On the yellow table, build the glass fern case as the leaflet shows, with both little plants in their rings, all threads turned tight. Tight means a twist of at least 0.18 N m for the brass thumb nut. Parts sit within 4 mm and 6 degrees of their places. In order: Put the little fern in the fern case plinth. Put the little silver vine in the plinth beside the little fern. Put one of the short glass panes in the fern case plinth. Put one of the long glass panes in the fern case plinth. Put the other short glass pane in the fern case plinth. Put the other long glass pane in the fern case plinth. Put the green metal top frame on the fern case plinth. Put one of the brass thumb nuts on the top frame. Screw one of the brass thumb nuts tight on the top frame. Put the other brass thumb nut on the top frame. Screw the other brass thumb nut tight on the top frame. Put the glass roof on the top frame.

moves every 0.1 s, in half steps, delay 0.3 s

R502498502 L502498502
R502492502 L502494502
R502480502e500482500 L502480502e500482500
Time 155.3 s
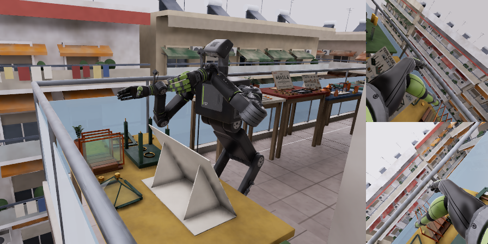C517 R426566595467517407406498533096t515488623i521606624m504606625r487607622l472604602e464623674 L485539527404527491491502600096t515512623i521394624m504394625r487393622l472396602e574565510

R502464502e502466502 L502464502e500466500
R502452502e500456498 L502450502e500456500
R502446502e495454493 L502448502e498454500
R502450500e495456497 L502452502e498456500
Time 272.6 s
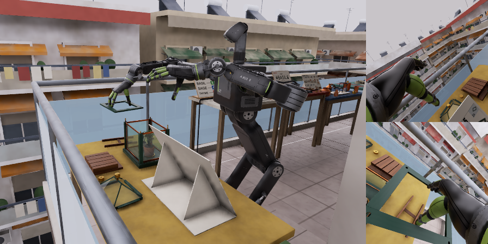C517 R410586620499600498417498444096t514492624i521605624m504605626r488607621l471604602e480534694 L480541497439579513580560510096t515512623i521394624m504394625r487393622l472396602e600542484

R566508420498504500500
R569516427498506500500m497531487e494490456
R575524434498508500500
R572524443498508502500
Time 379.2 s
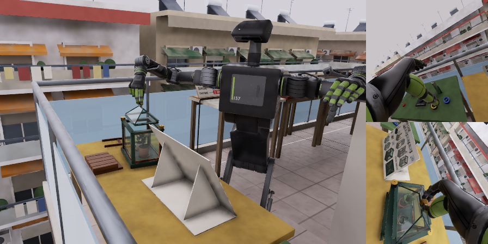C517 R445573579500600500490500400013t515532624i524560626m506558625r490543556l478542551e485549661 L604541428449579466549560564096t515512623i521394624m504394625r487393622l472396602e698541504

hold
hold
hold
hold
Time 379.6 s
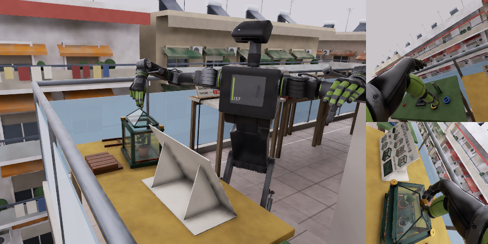C517 R446576579499600496487496401013t515532624i524560626m506558625r490543556l478542551e487552662 L604541428448579466549560564096t515512623i521394624m504394625r487393622l472396602e697542504

R503500504493500505500
R505504505487500509500
R505506503
R502506502t503518494i498487495m499493497
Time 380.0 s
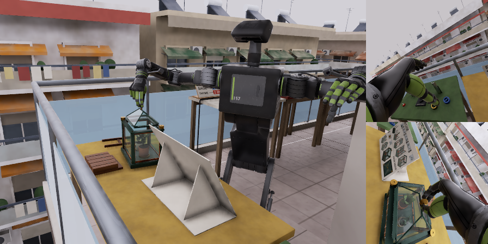C517 R446576578499600496487496401013t515532624i524560626m506558625r490543556l478542551e487552662 L604541428449579466549560564096t515512623i521394624m504394625r487393622l472396602e697541504

R500504500
R500502500
R503500506
R506498509
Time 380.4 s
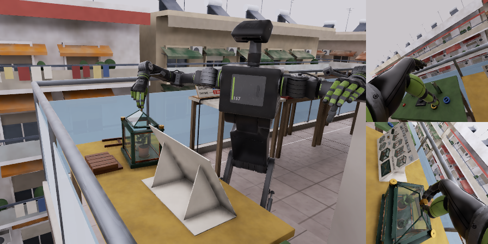C517 R446578579495599491488490401012t515532624i524560626m506558625r490543556l478542551e491554665 L604541428449579466549560564096t515512623i521394624m504394625r487393622l472396602e697541504

R503498504502500500500
R499500496506500497500
R497504493507500495500
R497504493506500497500
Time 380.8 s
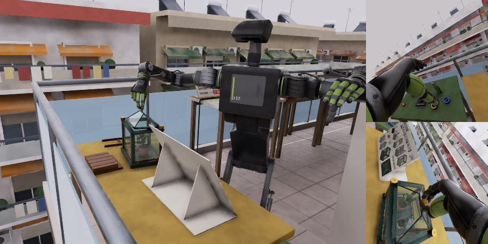C517 R446579580495599491488490401012t515532624i525560626m505557625r490543556l478542551e492554665 L604541428449579466549560564096t515512623i521394624m504394625r487393622l472396602e697541504

R499502494
hold
R502498500
hold
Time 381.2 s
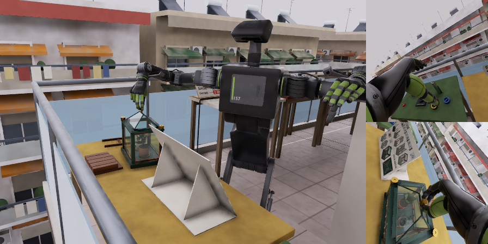C517 R446580579498600495488495401012t515532624i525560626m505557625r490543556l478542551e489552664 L604541428449579466549560564096t515512623i521394624m504394625r487393622l472396602e697541504

hold
hold
R500498500t501509498i498493498m500497499
Rt500501500i500499500m500499500
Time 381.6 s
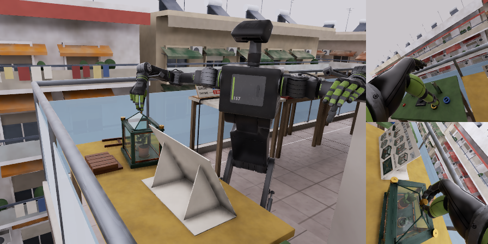C517 R445581579498600495488495401013t515531624i525560626m505558625r490543556l478542551e489552664 L604541428449579466549560564096t515512623i521394624m504394625r487393622l472396602e697541504

Rt500498500i500502500m500502500
Rt500496500i500504500m500504500
Rt500490500i500512499m500513500r500499502l500499501
R502498500t500490500i499512499m500514500r500497503l501498505
Rt500495500i499507499m501509500r500498506l500499503
Rr500499504l501499506
R500486500t500502500r500500503
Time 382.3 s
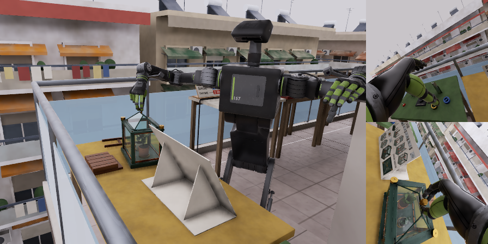C517 R445581579498600495488495401027t515524624i525568626m505566625r490542557l478541551e489552663 L604541428449579466549560564096t515512623i521394624m504394625r487393622l472396602e697541504

R500464500i500499500r500500502l501499504
R503442506r500500502e486496489
R509422513r500500502e486500489
R513414526r500500502l500500501
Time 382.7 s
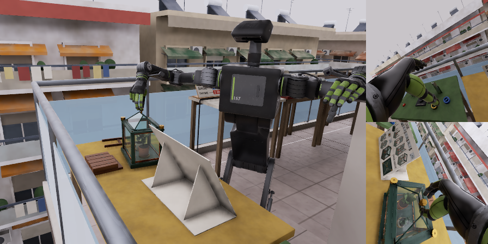C517 R445578579498600495488495401035t515522624i524572625m506572625r490541562l479540558e489552663 L604541428449579466549560564096t515512623i521394624m504394625r487393622l472396602e697541504

R520414539r500500502
R524420548r500500502
R524420550
R523430544
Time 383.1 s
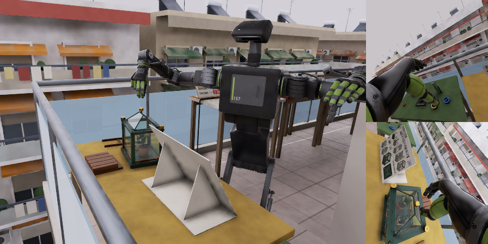C517 R447564581497600495487494401034t515523624i524571625m506571625r490540564l479539559e486551662 L604541428449579466549560564096t515512623i521394624m504394625r487393622l472396602e697542504

R517446533
R510468520
R505486507
hold
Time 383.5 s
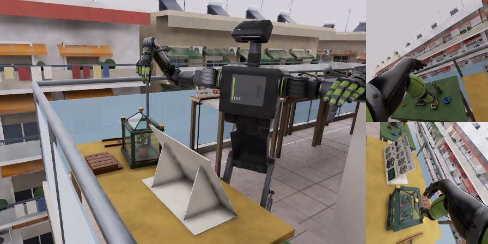C517 R452546593497600495487494401034t515523624i524571625m506571625r490540566l479539560e487550662 L604541428448579466549560564096t515512623i521394624m504394625r487393622l472396602e697542504

hold
hold
hold
R500500500
R498500500
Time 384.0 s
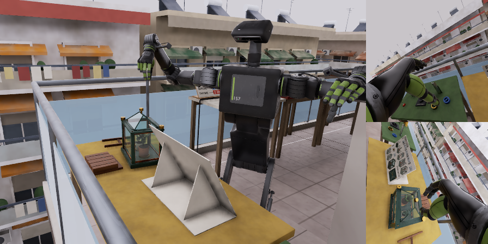C517 R453543594498600495487495401034t515523624i524571625m506571625r490540566l479539560e486549662 L604541428449579466549560564096t515512623i521394624m504394625r487393622l472396602e697542504

hold
hold
hold
hold
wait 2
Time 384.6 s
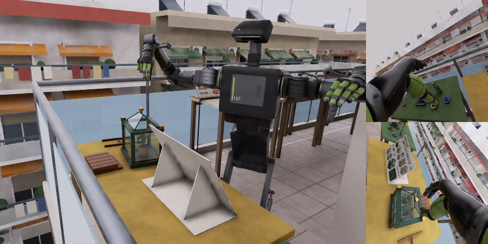C517 R453543594498600495487495401034t515523624i524571625m506571625r490540566l479539560e486549662 L604541428448579466549560564096t515512623i521394624m504394625r487393622l472396602e697542504

hold
hold
hold
hold
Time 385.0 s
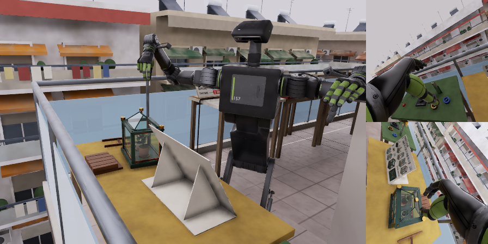C517 R453543594498600495487495401034t515523624i524571625m506571625r490540566l479539560e486549662 L604541428448579466549560564096t515512623i521394624m504394625r487393622l472396602e697542504

hold
hold
hold
hold
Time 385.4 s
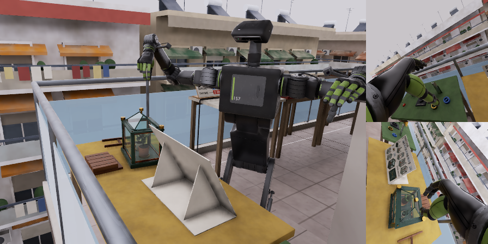C517 R453543594498600495487495401034t515523624i524571625m506571625r490540566l479539560e486549662 L604541428448579466549560564096t515512623i521394624m504394625r487393622l472396602e697542504

done
